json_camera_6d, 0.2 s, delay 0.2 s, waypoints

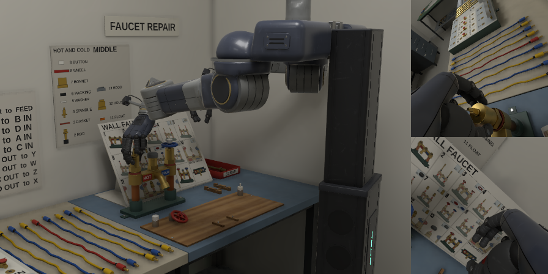R -13 -65 1732, 0 98 20, -78 -13 61, 28, tips 15 25 124, 23 68 125, 6 68 125, -10 40 66, -21 39 59. L -224 68 1535, 0 98 20, 45 -18 87, 28, tips 15 -24 125, 24 -67 126, 6 -67 126, -10 -40 66, -21 -39 59. Base. Camera 1380, 0 -98 -20
{"right": {"position": [-0.013, -0.065, 1.732], "rotation": [-0.621, 0.157, -0.768, -0.784, -0.125, 0.608], "gripper": 0.028, "thumb": [0.015, 0.025, 0.124], "index": [0.023, 0.068, 0.125], "middle": [0.006, 0.068, 0.125], "ring": [-0.010, 0.040, 0.066], "little": [-0.021, 0.039, 0.059]}, "left": {"position": [-0.224, 0.068, 1.535], "rotation": [-0.891, -0.091, 0.444, 0.454, -0.181, 0.873], "gripper": 0.028, "thumb": [0.015, -0.024, 0.125], "index": [0.024, -0.067, 0.126], "middle": [0.006, -0.067, 0.126], "ring": [-0.010, -0.040, 0.066], "little": [-0.021, -0.039, 0.059]}, "base": [0.000, 0.000, 0.000]}

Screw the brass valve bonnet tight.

{"right": {"position": [-0.014, -0.065, 1.732], "rotation": [-0.622, 0.160, -0.767, -0.783, -0.130, 0.608], "gripper": 0.027, "thumb": [0.015, 0.025, 0.124], "index": [0.023, 0.068, 0.125], "middle": [0.006, 0.068, 0.125], "ring": [-0.010, 0.040, 0.065], "little": [-0.022, 0.039, 0.058]}, "left": {"position": [-0.224, 0.069, 1.535], "rotation": [-0.885, -0.097, 0.455, 0.465, -0.181, 0.867], "gripper": 0.024, "thumb": [0.015, -0.026, 0.124], "index": [0.024, -0.064, 0.125], "middle": [0.006, -0.067, 0.125], "ring": [-0.010, -0.040, 0.065], "little": [-0.021, -0.039, 0.059]}, "base": [0.000, 0.000, 0.000]}
